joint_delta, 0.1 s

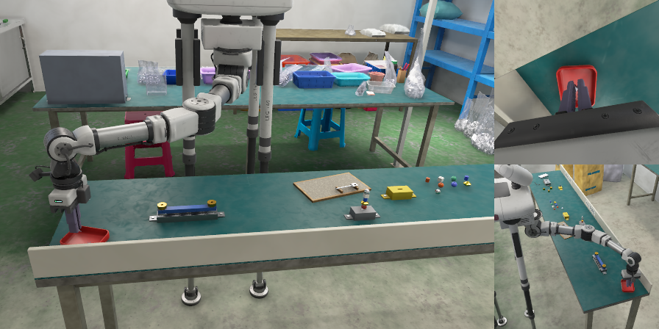R joints 16 86 87 52 95 89 32, 751 -451 899, 1 -1 -100, -99 16 -1, 6. Torso joints 667. Base. Camera 1636 -167 1502, -88 15 -44, 15 99 4

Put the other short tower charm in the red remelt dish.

R505485508492507484503498
